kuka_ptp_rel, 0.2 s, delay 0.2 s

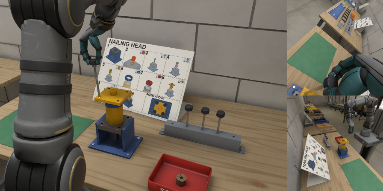R joints -13 13 -3 86 30 71 -75, 461 160 322, -3 -12 -99, 21 97 -12, 20, tips 13 22 104, 20 55 105, 5 55 105. Torso joints 569. Base. Camera -177 -264 605, 82 33 -47, 38 -92 0

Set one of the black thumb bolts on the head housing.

PTP_REL {A1 1.87, A2 -0.73, A3 -0.24, A4 2.09, A5 3.54, A6 -0.44, A7 -3.64}
GRIP(5.7)
